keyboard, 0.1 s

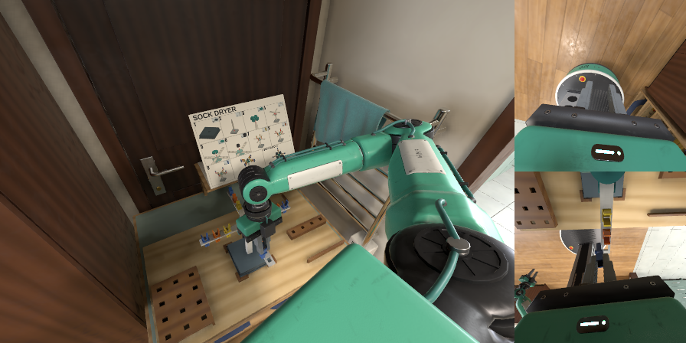R 16 570 327, 11 97 -20, 81 3 58, 11. L -291 954 -367, 0 100 0, -63 0 77, 30. Base. Head -38 42. Camera 1658, 0 66 75, 100 0 0

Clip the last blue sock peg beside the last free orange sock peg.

R> d6 r3 e2 l1 x4
